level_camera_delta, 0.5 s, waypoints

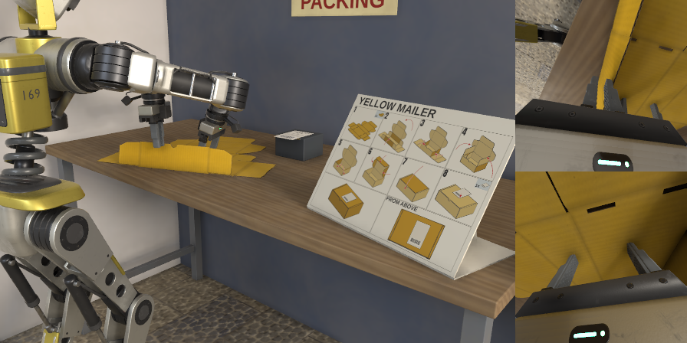R -172 421 1585, -29 95 11, -33 0 -94, 90. L -302 355 1484, 5 100 -2, 34 0 94, 13. Base. Camera 438, 0 29 96, 100 1 0

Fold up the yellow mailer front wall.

R499515498500499500501 L513534540498499492501 B500500500
